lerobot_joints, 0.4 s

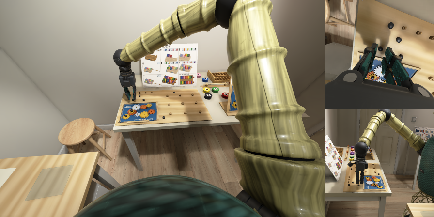R joints 128 10 50 95 -49 -62 66, 732 75 852, -1 0 -100, -10 -99 0, 23. Torso joints 449. Camera 131 -15 1300, 70 -13 -70, -19 -98 0
{"j1.pos": 127.6, "j2.pos": 10.1, "j3.pos": 49.5, "j4.pos": 94.6, "j5.pos": -49.4, "j6.pos": -61.8, "j7.pos": 65.5, "grip.pos": 21, "t1.pos": 448.6}

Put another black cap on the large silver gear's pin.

{"j1.pos": 127.5, "j2.pos": 9.9, "j3.pos": 49.3, "j4.pos": 93.9, "j5.pos": -49.6, "j6.pos": -61.6, "j7.pos": 65.2, "grip.pos": 21, "t1.pos": 448.6}
